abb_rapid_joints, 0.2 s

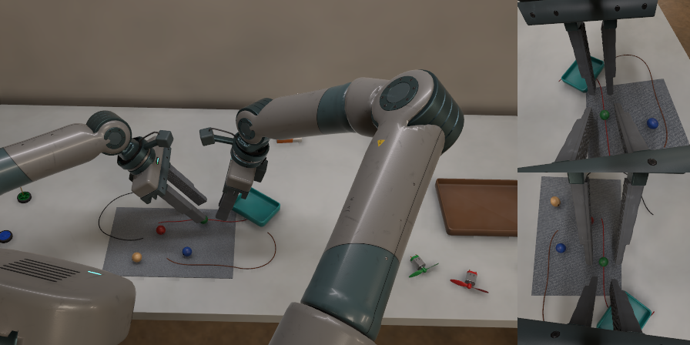R joints -62 147 40 98 124 -42 144, 645 -201 48, 7 27 -96, 97 -25 0, 22. L joints 81 12 -86 77 103 -59 142, 652 -149 49, -6 -60 -80, -99 11 0, 38. Torso joints 613. Camera -227 -159 1042, 70 -9 -71, -11 -99 2
T_ROB_R: MoveAbsJ [-61.8,146.5,39.5,98.4,123.7,-41.6,144.3], vmax, fine, tool0;
T_ROB_R: g_MoveTo 22.0;
T_ROB_L: MoveAbsJ [81.3,12.1,-86.4,77.1,102.6,-58.8,142.4], vmax, fine, tool0;
T_ROB_L: g_MoveTo 37.7;
Set_torso [612.7];

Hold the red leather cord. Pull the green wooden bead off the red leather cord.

T_ROB_R: MoveAbsJ [-63.9,146.9,40.3,97.7,121.6,-41.0,145.1], vmax, fine, tool0;
T_ROB_L: MoveAbsJ [80.8,11.5,-86.7,76.3,102.3,-58.5,142.0], vmax, fine, tool0;
